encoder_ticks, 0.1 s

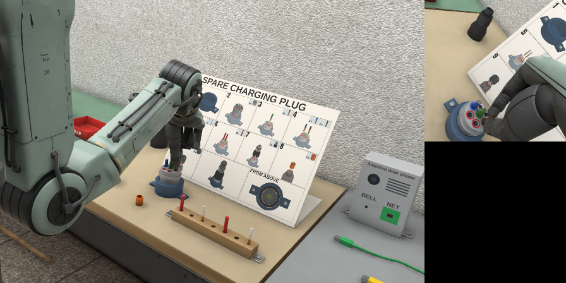R joints 7 -4 123 13 -84 -20, 519 9 94, 1 0 -100, 97 26 0, 0, tips 19 45 148, 22 67 150, 8 54 76, -13 52 68. Torso joints 687. Camera -284 -412 504, 86 36 -36, 42 -90 12
2130,2001,3444,2197,1098,1826,0,19,45,148,22,67,150,8,54,76,-13,52,68,687

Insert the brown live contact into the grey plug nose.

2130,1998,3440,2197,1105,1824,0,21,54,145,24,57,146,8,53,76,-13,51,68,687
